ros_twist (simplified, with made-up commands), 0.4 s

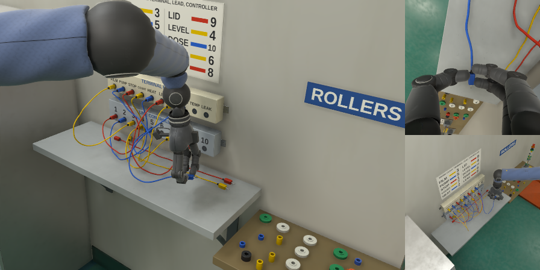R 877 -385 66, 8 -11 -99, 89 46 2, 5, tips 0 -16 159, 15 7 160, -15 14 159. Base. Camera 162 -1105 697, 66 61 -43, 70 -72 5

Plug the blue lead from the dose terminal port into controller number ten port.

twist: {linear: {x: 0.003, y: 0.022, z: 0.052}, angular: {x: 0.08, y: -0.10, z: 0.67}}
gripper: {position: 0.000}
thumb: {thumb_x: 0.000, thumb_y: 0.000, thumb_z: 0.000}
index: {index_x: 0.000, index_y: 0.000, index_z: 0.000}
middle: {middle_x: 0.000, middle_y: 0.000, middle_z: 0.000}
cmd_vel: {linear: {x: 0.000, y: 0.000}, angular: {z: 0.000}}
